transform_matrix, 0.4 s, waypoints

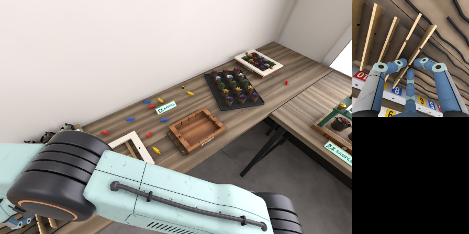R 374 523 39, -1 0 -100, -16 99 0, 19, tips 0 -17 147, 15 9 147, -15 9 147. Base. Camera 39 171 657, 53 -33 -78, -52 -85 0
matrix: -0.987 -0.158 -0.008 0.374 -0.158 0.987 -0.003 0.523 0.009 -0.002 -1.000 0.039; gripper: 0.019; thumb: 0.000 -0.017 0.147; index: 0.015 0.009 0.147; middle: -0.015 0.009 0.147
base: 0.000 0.000 0.000

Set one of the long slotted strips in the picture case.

matrix: -0.987 -0.158 -0.008 0.374 -0.158 0.987 -0.002 0.523 0.008 -0.001 -1.000 0.034; gripper: 0.016; thumb: 0.000 -0.015 0.147; index: 0.013 0.007 0.147; middle: -0.013 0.007 0.147
